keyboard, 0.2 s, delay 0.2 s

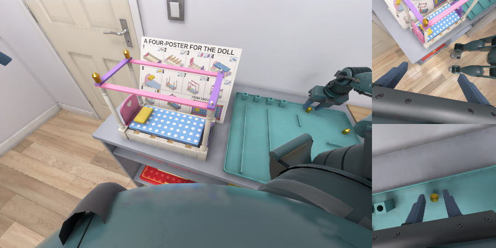R 579 461 500, 13 94 33, 95 -2 -32, 38. L -366 144 250, 41 90 17, 39 0 -92, 110. Base. Head -27 49. Camera 497, 0 76 65, 100 0 0

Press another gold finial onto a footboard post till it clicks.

R> f3
